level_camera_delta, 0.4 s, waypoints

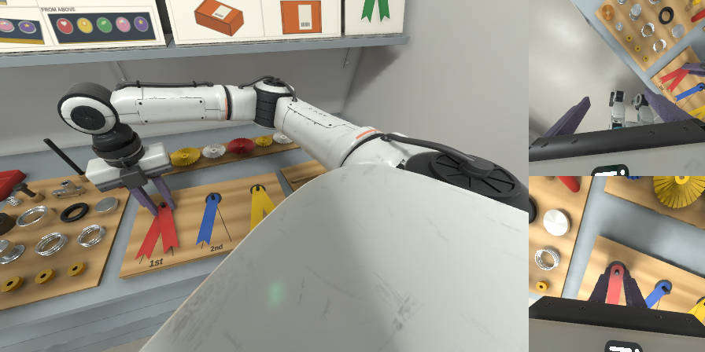R -259 378 258, 0 100 0, 89 0 47, 29. L -367 167 -43, 0 100 0, 35 0 94, 128. Base. Head -52 46. Camera 414, 0 72 70, 100 0 0

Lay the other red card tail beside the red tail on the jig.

R500502500500500500510 L500500500 B500500500 E500500
